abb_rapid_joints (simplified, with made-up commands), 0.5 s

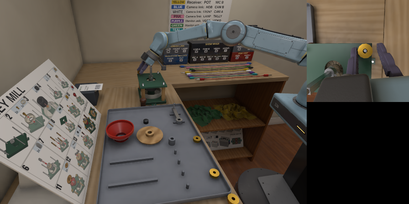R joints 22 72 18 35 -2 54 -65, 854 -167 121, 56 25 -79, 41 -91 0, 36. Torso joints 582. Camera 710 713 451, 8 -86 -50, -100 -9 0
MoveAbsJ [22.3,72.0,18.3,35.1,-2.4,53.8,-65.3], v10, fine, tool0;
g_MoveTo 36.3;
Set_torso [581.7];

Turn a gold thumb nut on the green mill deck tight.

MoveAbsJ [22.3,72.1,18.4,34.8,-2.3,54.0,-65.4], v10, fine, tool0;
g_MoveTo 23.4;
